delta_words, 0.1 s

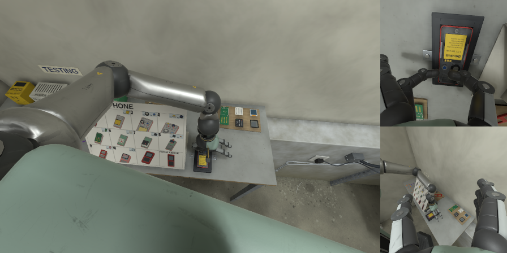R 386 200 167, -71 15 68, 69 -2 72, 126, tips 0 -75 145, 23 74 147, 0 74 147, -23 74 147. L 74 725 293, 6 100 -1, -99 6 10, 14, tips 0 17 129, 23 -102 129, 0 -15 131, -23 -102 129. Base. Head 19 60. Camera 753, 0 87 50, 100 0 0

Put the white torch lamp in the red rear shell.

R right 0 tipaway 0 L right 2 up 11 away 11 tipaway 0 open 2t500500500i500500500m500499500r500500500 B500500500
